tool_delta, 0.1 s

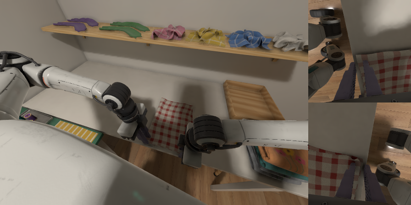R 123 484 127, -1 100 8, -29 7 -95, 21. L -34 457 179, 27 96 -10, 30 2 95, 18. Base. Head 24 49. Camera 1280, 0 76 65, 100 0 0

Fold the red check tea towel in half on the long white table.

R500500505500500500500 L501500502 B500500500
